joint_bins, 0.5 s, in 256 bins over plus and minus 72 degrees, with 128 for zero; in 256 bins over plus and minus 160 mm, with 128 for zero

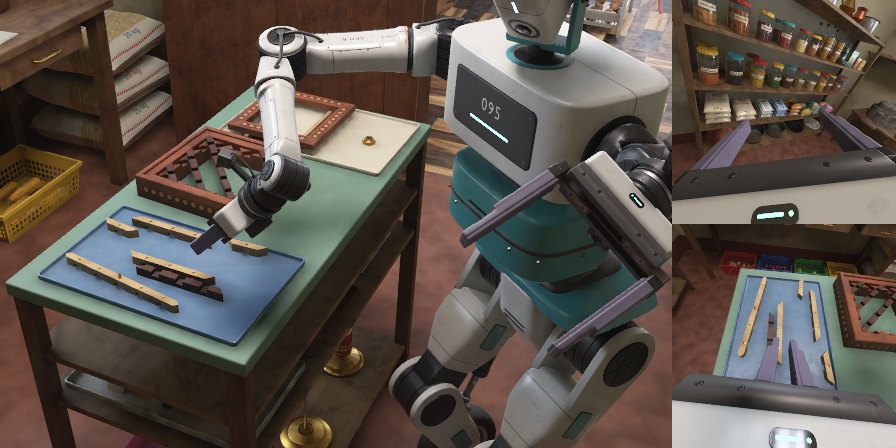R joints 89 28 -104 99 -127 103 128, 542 -250 94, 37 -57 -73, -84 -54 0, 18. L joints 15 64 46 138 66 -93 -124, 424 425 440, 95 8 -29, 21 -88 44, 128. Torso joints 305. Base. Camera 885 931 967, -38 -73 -57, -89 45 1

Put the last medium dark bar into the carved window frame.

122 118 126 123 122 124 128 36 128 128 128 128 128 128 128 255 128 128 128 128
